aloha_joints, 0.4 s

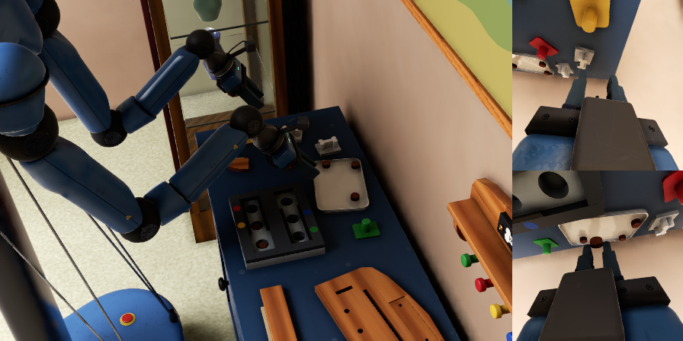R joints -25 20 97 -16 -81 -156, 636 -27 85, 63 -1 -77, 2 100 1, 20. L joints 11 9 118 12 -94 163, 567 264 106, 57 -10 -82, 17 98 0, 37. Torso joints 614. Base. Camera 336 -1272 1198, 10 75 -65, 98 -20 -8
[0.194, 0.158, 2.067, 0.210, -1.644, 2.851, 0.39, -0.430, 0.342, 1.694, -0.278, -1.408, -2.731, 0.21, 0.614, 0.000, 0.000, 0.000]

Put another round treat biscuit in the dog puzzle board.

[0.194, 0.158, 2.068, 0.209, -1.644, 2.851, 0.39, -0.493, 0.093, 2.030, -0.305, -1.504, -2.717, 0.19, 0.614, 0.000, 0.000, 0.000]
